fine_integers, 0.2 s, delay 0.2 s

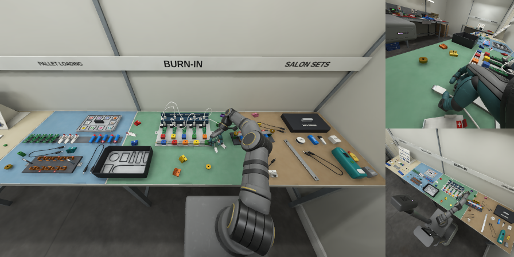R 476 14 24, -51 -8 -85, -14 99 0, 14, tips 14 21 90, 14 58 91, 6 37 62. Base. Head 0 48. Camera 19 159 698, 67 0 -74, 0 -100 0
47609,1374,2449,1814,-25897,547,1388,1407,2083,9020,1416,5794,9116,564,3669,6239,0,0,0,1,8392

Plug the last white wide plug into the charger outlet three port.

46613,1215,-251,1825,-25952,535,1167,1402,2223,8967,1416,5613,9051,480,3670,6176,1,-14,0,-6,8393
